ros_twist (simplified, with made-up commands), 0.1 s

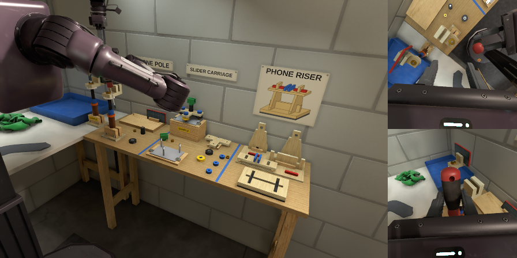R 483 65 370, 38 85 -37, 92 -40 2, 33. L 542 137 518, 0 -1 -100, -80 -60 0, 55. Base. Camera -313 -772 649, 81 38 -44, 44 -90 5

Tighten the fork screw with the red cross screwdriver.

right_twist: {linear: {x: 0.006, y: 0.061, z: 0.146}, angular: {x: 0.45, y: -0.35, z: -0.99}}
right_gripper: {position: 0.000}
left_twist: {linear: {x: 0.000, y: 0.000, z: 0.000}, angular: {x: 0.00, y: 0.00, z: 0.00}}
left_gripper: {position: 0.055}
cmd_vel: {linear: {x: 0.000, y: 0.000}, angular: {z: 0.00}}
